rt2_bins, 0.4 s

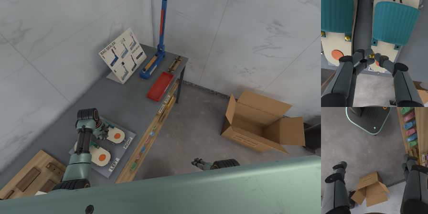R 165 -238 956, 6 0 -100, 85 53 5, 126, tips 0 -75 146, 12 74 147, -12 74 147. L 457 286 906, 0 1 -100, 90 -44 0, 0, tips 0 8 145, 12 -12 147, -12 -6 145. Base. Camera 121 -9 1678, 54 -7 -84, -13 -99 0

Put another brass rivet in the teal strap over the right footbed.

0 128 128 128 128 128 128 0 128 128 128 128 128 128 128 128 128 128 128 125 128 128 128 255 128 128 128 128 129 127 128 128 128 128 128 128
